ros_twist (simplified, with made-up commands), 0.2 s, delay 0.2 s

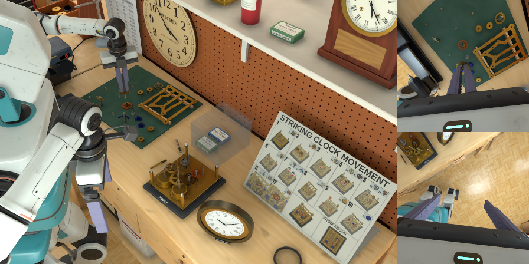R 301 -265 412, 0 0 -100, 0 -100 0, 128. L 294 467 157, -1 1 -100, 97 25 -1, 8. Base. Camera 465 -866 1199, 6 71 -70, 100 -10 -1

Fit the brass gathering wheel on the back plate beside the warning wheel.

right_twist: {linear: {x: 0.000, y: 0.000, z: 0.000}, angular: {x: 0.00, y: 0.00, z: 0.00}}
right_gripper: {position: 0.128}
left_twist: {linear: {x: 0.133, y: -0.240, z: 0.002}, angular: {x: 0.03, y: 0.02, z: 0.93}}
left_gripper: {position: 0.000}
cmd_vel: {linear: {x: 0.000, y: 0.000}, angular: {z: 0.00}}
